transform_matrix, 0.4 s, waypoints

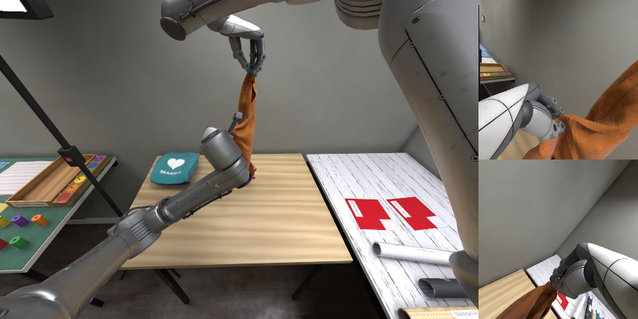R 711 -51 543, 9 -21 -97, 37 -90 23, 0, tips 19 51 132, 25 59 136, 7 54 134, -11 52 131. L 671 21 331, 67 -47 -57, -58 -82 0, 0, tips 18 -46 133, 26 -62 136, 7 -61 136, -12 -55 131. Base. Camera 141 -2 676, 76 -2 -65, -3 -100 0
right matrix: 0.927 0.365 0.086 0.711 0.375 -0.903 -0.210 -0.051 0.001 0.227 -0.974 0.543; gripper: 0.000; thumb: 0.019 0.051 0.132; index: 0.025 0.059 0.136; middle: 0.007 0.054 0.134; ring: -0.011 0.052 0.131
left matrix: 0.470 -0.575 0.670 0.671 -0.328 -0.818 -0.472 0.021 0.819 0.002 -0.573 0.331; gripper: 0.000; thumb: 0.018 -0.046 0.133; index: 0.026 -0.062 0.136; middle: 0.007 -0.061 0.136; ring: -0.012 -0.055 0.131
base: 0.000 0.000 0.000

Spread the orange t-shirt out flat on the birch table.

right matrix: 0.927 0.365 0.086 0.712 0.375 -0.903 -0.210 -0.049 0.001 0.227 -0.974 0.544; thumb: 0.020 0.068 0.124; index: 0.022 0.044 0.130; middle: 0.006 0.050 0.132
left thumb: 0.020 -0.067 0.124; index: 0.022 -0.045 0.129; middle: 0.006 -0.053 0.132
